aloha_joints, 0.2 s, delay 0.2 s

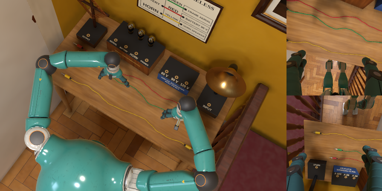R joints 20 132 22 110 -48 88 126, 393 -321 281, 0 0 -100, 0 100 0, 126, tips 0 -75 146, 12 74 147, -12 74 147. L joints 124 48 -73 92 -75 97 -18, 502 47 209, 0 0 -100, 0 -100 0, 126, tips 0 75 145, 12 -74 147, -12 -74 147. Torso joints 391. Base. Camera -93 -236 1743, 35 7 -93, 34 -94 6
[2.168, 0.844, -1.274, 1.604, -1.314, 1.688, -0.307, 1.00, 0.000, 0.075, 0.145, 0.012, -0.074, 0.147, -0.012, -0.074, 0.147, 0.358, 2.295, 0.389, 1.923, -0.842, 1.534, 2.192, 1.00, 0.000, -0.075, 0.146, 0.012, 0.074, 0.147, -0.012, 0.074, 0.147, 0.391, 0.000, 0.000, 0.000]

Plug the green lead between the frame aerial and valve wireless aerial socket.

[2.064, 0.939, -1.201, 1.569, -1.223, 1.586, -0.288, 0.84, 0.000, 0.061, 0.146, 0.012, -0.060, 0.147, -0.012, -0.060, 0.147, 0.322, 2.205, 0.375, 1.894, -0.809, 1.432, 2.181, 0.84, 0.000, -0.062, 0.145, 0.012, 0.060, 0.146, -0.012, 0.060, 0.146, 0.391, 0.000, 0.000, 0.000]
